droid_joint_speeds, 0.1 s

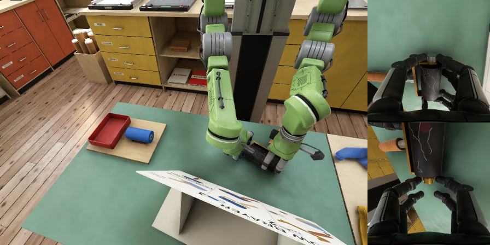R joints -9 10 66 7 76 -140 96, 457 -45 29, -48 28 -83, 72 -42 -55, 26, tips 19 -21 146, 18 21 146, -18 19 146, -18 -19 146. L joints -17 -7 67 41 135 126 -60, 515 69 32, 0 0 -100, 85 -53 0, 16, tips 18 22 146, 18 -10 147, -18 -40 146, -18 35 146. Torso joints 673. Base. Camera 884 -123 603, -65 -20 -73, -21 97 -8

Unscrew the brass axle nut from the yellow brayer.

[0.14, 0.70, -1.00, 0.01, 0.62, -0.44, 0.23, 0.79, 0.000, 0.000, 0.000, 0.000, 0.000, 0.000, 0.000, 0.000, 0.000, 0.000, 0.000, 0.000, 0.00, -0.03, 0.02, 0.02, 0.00, 0.01, 0.00, 0.99, 0.000, 0.000, 0.000, 0.000, 0.000, 0.000, 0.000, 0.000, 0.000, 0.000, 0.000, 0.000, 0.001, 0.000, 0.000, 0.00]
